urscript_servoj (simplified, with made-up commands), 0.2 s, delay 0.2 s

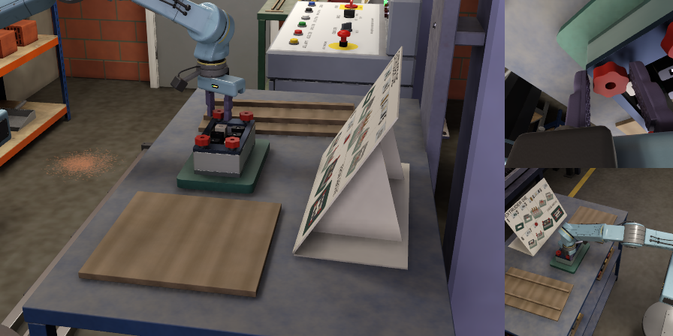R joints -36 64 -43 62 19 80 -92, 693 203 96, 0 1 -100, 91 -42 0, 37. Torso joints 576. Base. Camera 1025 -1158 615, -16 89 -43, 98 18 0
servoj([-0.6247, 1.1256, -0.7421, 1.0805, 0.3308, 1.3953, -1.6114])
rq_move(125)
set_torso([0.576])
set_base([0.000, 0.000, 0.0000])

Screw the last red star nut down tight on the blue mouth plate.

servoj([-0.5290, 1.0598, -0.5327, 1.1098, 0.1666, 1.2941, -2.3430])
set_base([0.000, 0.000, 0.0001])
